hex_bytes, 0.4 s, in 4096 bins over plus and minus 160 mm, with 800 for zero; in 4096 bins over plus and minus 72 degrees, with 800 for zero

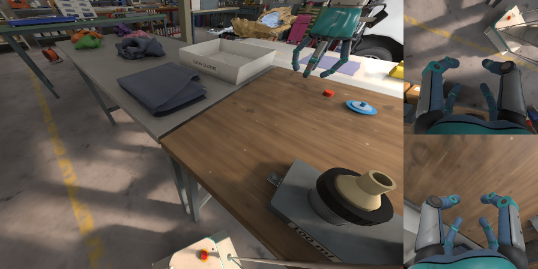R 300 144 386, 0 100 0, -68 0 -74, 52, tips 0 -33 122, 32 0 122, 0 32 122, -32 0 122. L -453 32 37, 0 100 0, 93 0 36, 58, tips 0 35 123, 35 0 123, 0 -36 123, -36 0 123. Base. Head -21 46. Camera 250, 0 72 69, 100 0 0

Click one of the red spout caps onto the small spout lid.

A5F3B488A7FF7FB7DE89D80077B81F8B98008358008B882974980082A8048008018008008008A48008008008008008008008008008008008007F77FE803800800
